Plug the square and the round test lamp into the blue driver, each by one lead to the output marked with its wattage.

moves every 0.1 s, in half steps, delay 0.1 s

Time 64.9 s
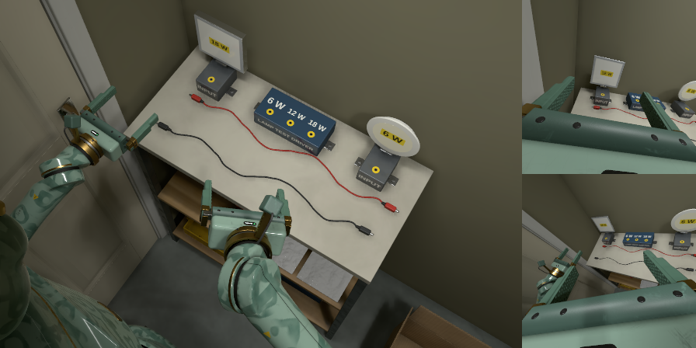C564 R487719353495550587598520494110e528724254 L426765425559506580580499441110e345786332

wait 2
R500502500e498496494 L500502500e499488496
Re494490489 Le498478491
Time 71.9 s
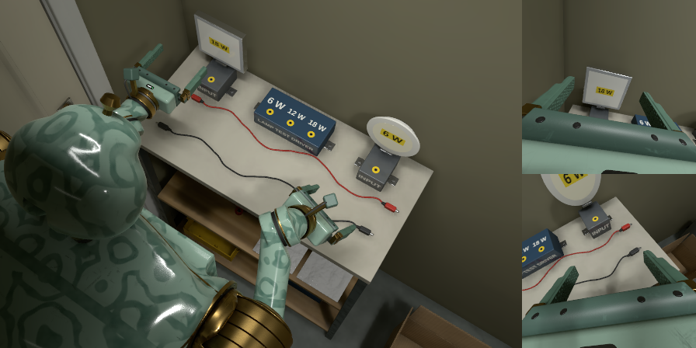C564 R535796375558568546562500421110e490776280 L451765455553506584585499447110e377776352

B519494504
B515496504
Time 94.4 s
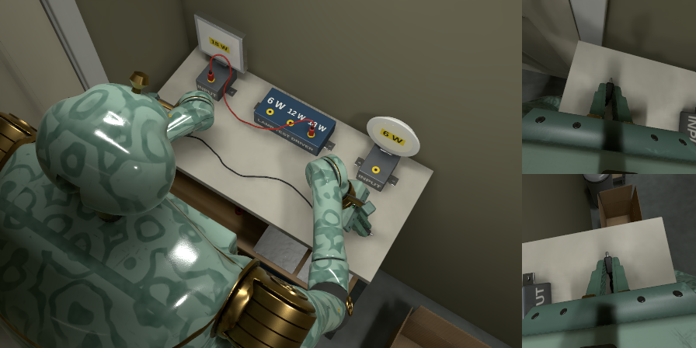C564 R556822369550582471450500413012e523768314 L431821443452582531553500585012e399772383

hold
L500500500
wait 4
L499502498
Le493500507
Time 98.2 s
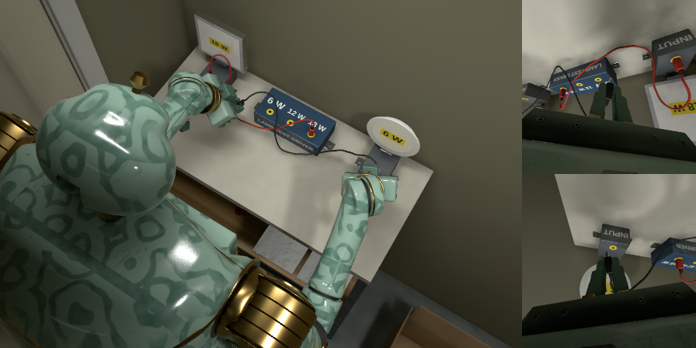C564 R559795392532577555405522524012e511775300 L482794441548579538458482589012e409774369

R508508528530520507500 L546508507503482470500e494502494
R510512527530520507500 L546512509503484470500e487502506
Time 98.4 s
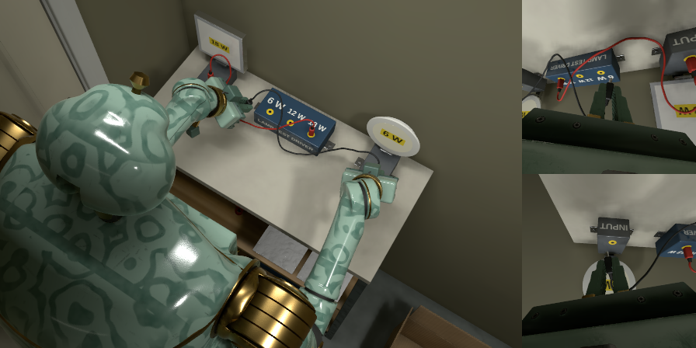C564 R560796397535570562408515536012e508775300 L489795442555571543448488585012e409774368

R510514527528522507500 L542516512504484472500e495500503
R508516525525518506500 L535518511501486476500e505500497
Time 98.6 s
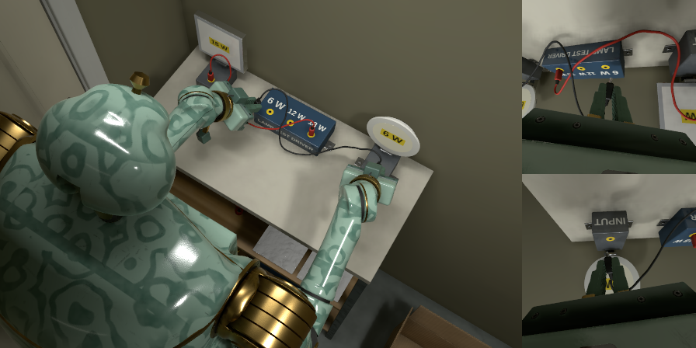C564 R561797399538565566410510542012e507775300 L493796442559566546444492582012e408775369

R508518521519514505500 L527520509500490481500
R508518514 L518518510501494490500
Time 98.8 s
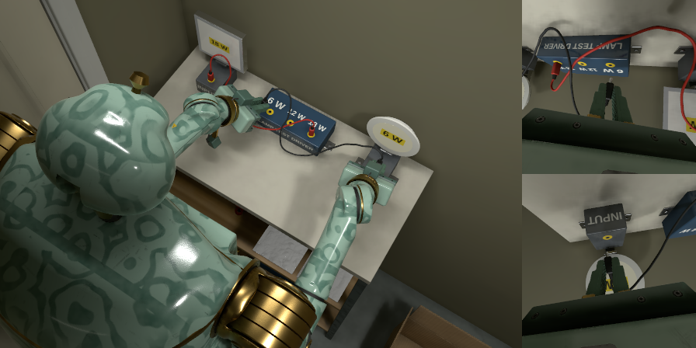C564 R562799402541560569413503549012e504776301 L497798444562560550439497579012e409774368

R506514510503502501500 L510514508
R501508506 L503508505
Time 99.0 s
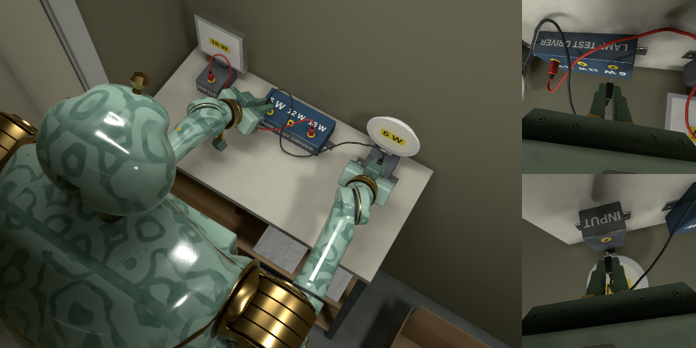C564 R563801403543558570415500552012e503776302 L499800445563558552437500577012e410774368

R499502503
hold
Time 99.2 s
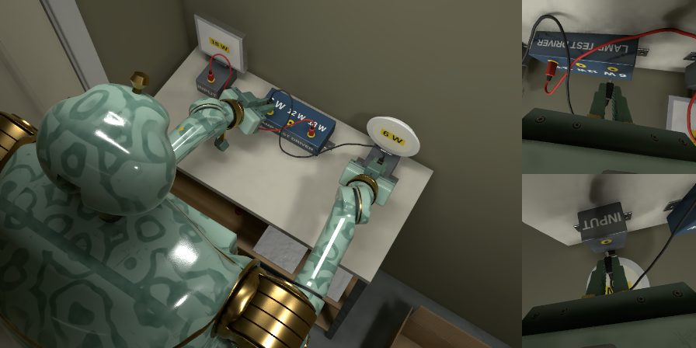C564 R563802404543557570415500552012e504775303 L500802446563557552436500577012e410774369

hold
R497508499 L499506498
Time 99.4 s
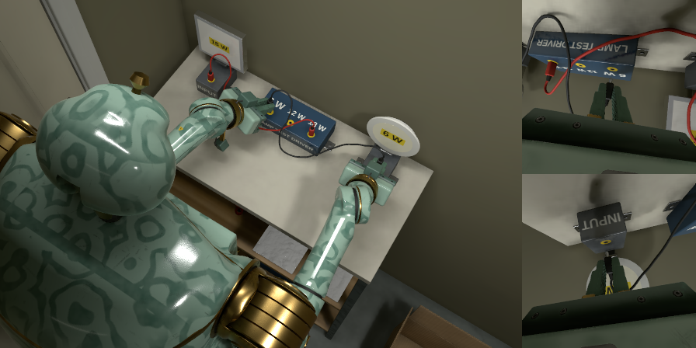C564 R563802404543557570415500552012e504775303 L499801446563557552437500577012e410774369

R496516500 L500514496
R497516499 L501514497
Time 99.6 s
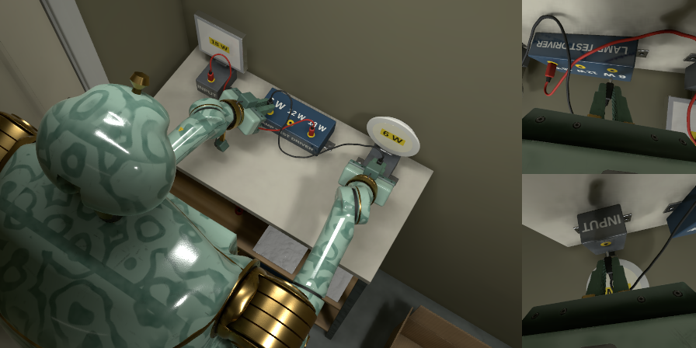C564 R563804404543557570415500552012e504775303 L499803446563558552436500577012e410774369

R497512499 L500512500
R499512498 L500512500
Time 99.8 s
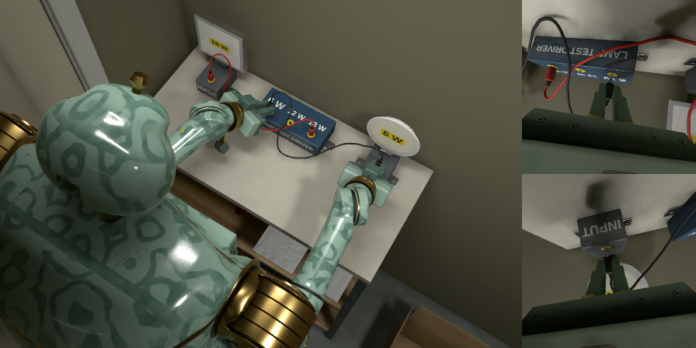C564 R563805404543557570415500552012e503776303 L500804445563557552436500577012e410774369

R500512500 L499512498
R499514498 L499512498
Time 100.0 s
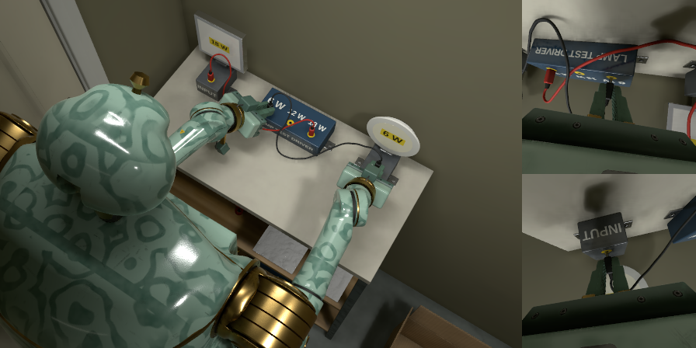C564 R562807404543557570415500552012e503776303 L500805446563557552436500577012e410774369

R499516498 L499516498
R500520500 L499520498
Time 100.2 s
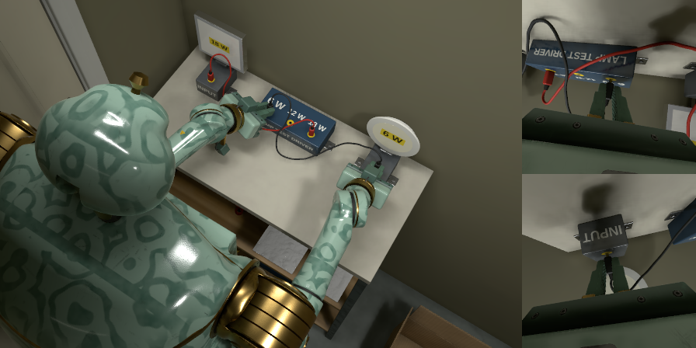C564 R562807404543556571415500552012e503775303 L500806446563556553436500577012e410774369

R500524500 L500524500
R501528502 L502526499
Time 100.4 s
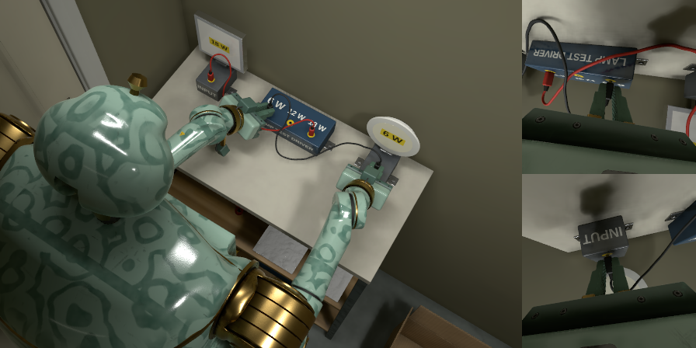C564 R562808404543555571415500552012e503775303 L500807446564556553436500577012e410774369

R501526502 L502522499
L502522499
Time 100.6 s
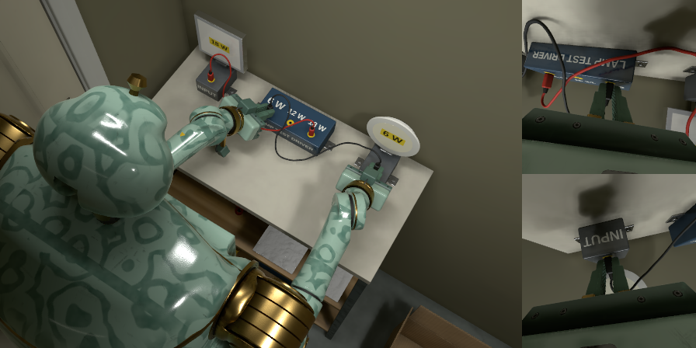C564 R562809404543555571415500552012e504775303 L500808446564555553436500577012e410774370

R501522502
R500516500 L502516499
